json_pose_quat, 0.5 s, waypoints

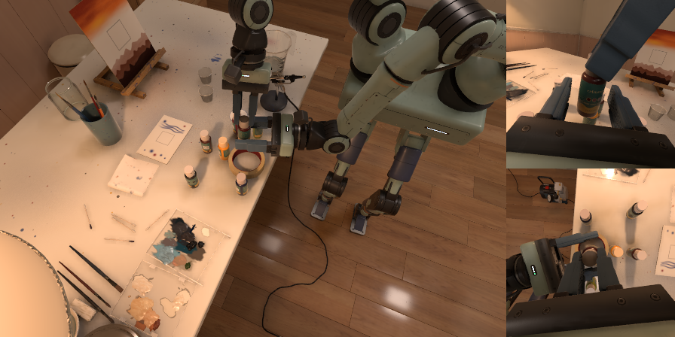R 304 -371 183, 36 8 -93, 27 -96 2, 22. L 312 -378 132, 34 -94 0, -94 -34 0, 56. Camera 708 -182 713, -47 -20 -86, -39 92 0
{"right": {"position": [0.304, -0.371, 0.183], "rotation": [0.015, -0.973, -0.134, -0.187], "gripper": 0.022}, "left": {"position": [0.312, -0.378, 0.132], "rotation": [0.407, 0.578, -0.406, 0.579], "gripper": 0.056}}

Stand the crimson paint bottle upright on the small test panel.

{"right": {"position": [0.309, -0.427, 0.182], "rotation": [0.007, -0.980, -0.063, -0.191], "gripper": 0.016}, "left": {"position": [0.295, -0.333, 0.138], "rotation": [0.406, 0.579, -0.407, 0.578], "gripper": 0.068}}
